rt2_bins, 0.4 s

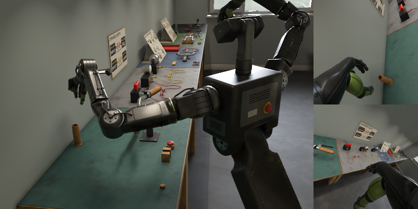R 404 -279 517, 0 0 -100, 100 0 0, 96, tips 15 -12 123, 21 106 124, 4 106 125, -13 107 122, -28 104 102. L 543 496 264, 17 17 -97, -98 12 -15, 49, tips 15 -15 125, 23 -79 125, 6 -79 125, -10 -40 66, -22 -39 59. Base. Camera -789 922 765, 78 -50 -37, -55 -84 -4

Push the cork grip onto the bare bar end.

0 128 128 128 128 128 128 0 128 128 128 128 128 128 128 128 128 128 128 128 128 128 128 159 137 74 128 128 133 123 128 128 128 128 128 128 128 128 128 128 128 128 128 128 128 128 128 128
